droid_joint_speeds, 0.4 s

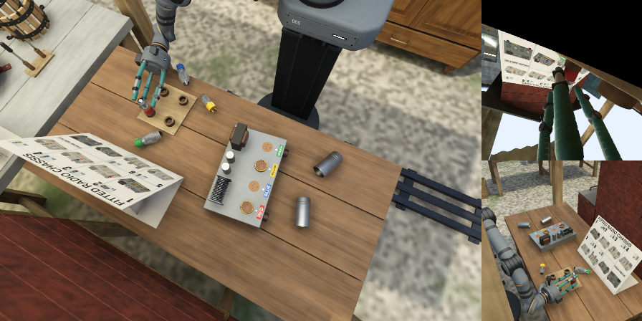R joints 64 12 108 49 54 104 -74, 510 -434 70, 96 27 -8, -19 40 -90, 59. Torso joints 882. Base. Camera 743 122 820, -24 -17 -95, -46 89 -4

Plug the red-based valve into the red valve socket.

[0.01, 0.11, -0.47, 0.53, -0.23, -0.21, 0.43, 0.54, 0.000, 0.000, 0.000, 0.000]
